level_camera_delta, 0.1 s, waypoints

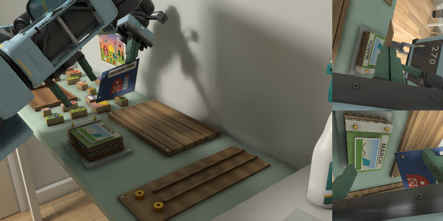R -256 329 941, 41 90 12, 44 -32 84, 110. L -112 263 981, -13 65 -75, -59 -66 -46, 1. Base. Camera 1278, -2 39 92, 100 5 0

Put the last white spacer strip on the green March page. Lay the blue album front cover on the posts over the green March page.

R502479497503487488500 L473519482478507514499 B500500500
